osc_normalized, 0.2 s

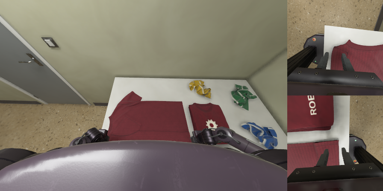R 210 -356 871, 0 0 -100, -100 1 0, 40. L 217 270 870, 0 0 -100, 100 -1 0, 39. Base. Head 0 57. Camera 121 -1 1635, 54 0 -84, 0 -100 0

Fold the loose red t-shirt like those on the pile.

[0.002, -0.001, 0.008, 0.000, 0.000, 0.000, 0.28, 0.001, -0.001, 0.010, 0.000, 0.000, 0.000, 0.29, 0.000, 0.000, 0.000, 0.000, 0.000]
